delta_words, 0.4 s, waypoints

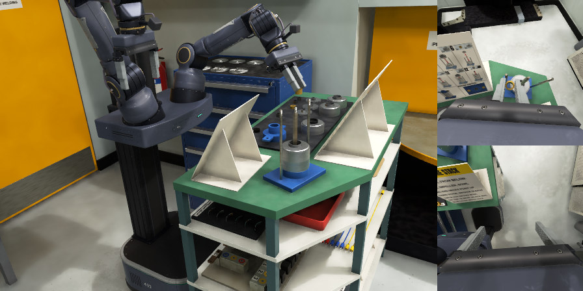R -228 236 983, 0 100 0, -54 0 -84, 110. L 221 321 1102, 40 78 -48, -76 0 -64, 19. Base. Camera 1453, -3 42 91, 100 7 0

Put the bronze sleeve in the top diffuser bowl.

R right 0 L left 21 down 10 near 60 tipaway 0 close 19 B500500500
